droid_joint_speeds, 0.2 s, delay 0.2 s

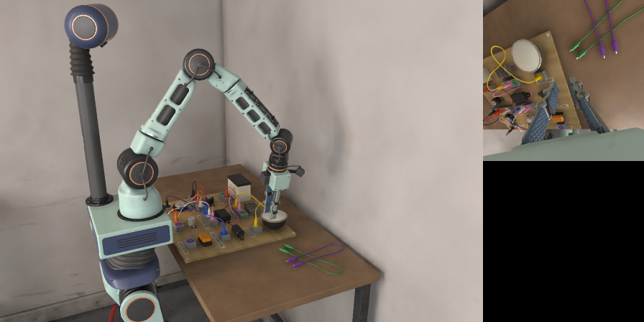R joints -2 30 -18 112 30 48 -35, 467 -40 156, -1 24 -97, -4 -97 -24, 28. Torso joints 452. Base. Camera -200 -1309 873, 38 86 -35, 91 -41 -1

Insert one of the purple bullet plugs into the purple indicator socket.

[0.04, 0.64, -0.20, -0.80, -0.21, 0.58, 0.04, 0.80, -0.001, 0.000, 0.000, 0.00]
